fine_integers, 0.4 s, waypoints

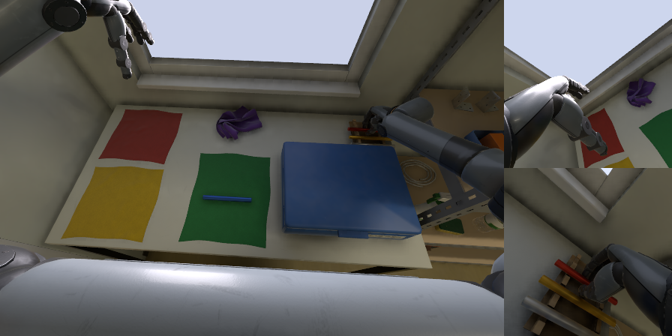R 684 -414 831, 1 0 -100, 100 -2 1, 16, tips 17 30 124, 25 62 125, 6 63 124, -14 64 121. L 542 273 1197, 0 0 -100, -100 0 0, 96, tips 17 13 122, 29 -106 123, 6 -107 125, -18 -107 121. Base. Head 3 60. Camera 117 3 1471, 50 3 -87, 5 -100 0
68397,-41440,83074,22307,21970,164,1621,1696,3005,12364,2488,6225,12473,560,6326,12448,-1407,6364,12079,54151,27302,119728,22208,-22215,-9,9600,1685,1264,12196,2906,-10596,12349,560,-10688,12460,-1799,-10703,12099,0,0,0,519,10464

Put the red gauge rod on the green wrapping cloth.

68399,-41448,83084,22306,21968,163,0,1692,3349,12372,2472,5899,12458,560,5767,12460,-1330,5519,12081,54155,27299,119727,22209,-22216,-6,9600,1683,1261,12196,2906,-10596,12350,560,-10688,12460,-1799,-10704,12098,-4,-1,4,514,10457
